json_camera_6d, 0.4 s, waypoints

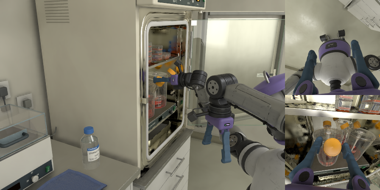R 90 -76 1228, -76 -4 65, 65 -6 76, 56. L 233 173 780, 1 95 30, -27 -29 92, 100. Camera 607, -1 -95 -30
{"right": {"position": [0.090, -0.076, 1.228], "rotation": [-0.011, -0.997, -0.071, 0.649, -0.061, 0.758], "gripper": 0.056}, "left": {"position": [0.233, 0.173, 0.780], "rotation": [-0.963, 0.085, -0.255, -0.269, -0.286, 0.920], "gripper": 0.100}}

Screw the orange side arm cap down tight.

{"right": {"position": [0.089, -0.076, 1.229], "rotation": [-0.080, -0.994, -0.069, 0.619, -0.104, 0.778], "gripper": 0.064}, "left": {"position": [0.232, 0.173, 0.780], "rotation": [-0.963, 0.086, -0.255, -0.269, -0.285, 0.920], "gripper": 0.100}}
